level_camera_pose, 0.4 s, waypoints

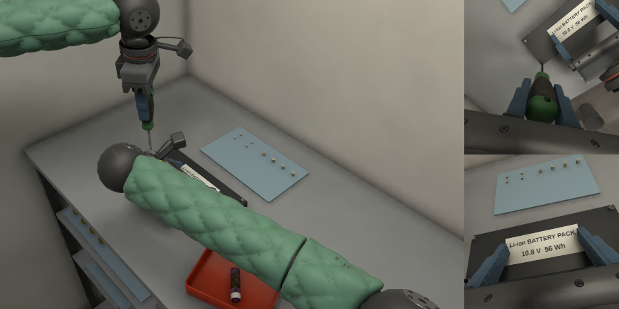R -63 642 633, 53 65 54, 71 0 -70, 100. L -160 504 697, 0 100 0, -9 0 -100, 32. Base. Camera 698, 2 67 74, 100 -4 0
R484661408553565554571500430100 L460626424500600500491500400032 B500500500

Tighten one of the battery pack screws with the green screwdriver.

R484662408553565554571500430100 L460627423500600500415500447000
